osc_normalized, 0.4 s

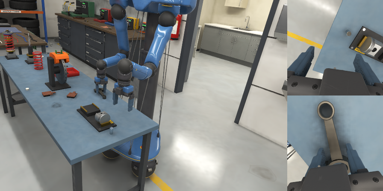R 270 -194 23, 0 0 -100, 89 -45 0, 50. L 592 293 203, 0 0 -100, 0 -100 0, 94. Base. Camera 1404 938 753, -76 -49 -42, -57 81 10

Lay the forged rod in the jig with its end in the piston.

[0.000, 0.000, -0.037, 0.000, 0.000, 0.000, -0.06, 0.000, 0.000, 0.000, 0.000, 0.000, 0.000, -1.00, 0.000, 0.000, 0.000]
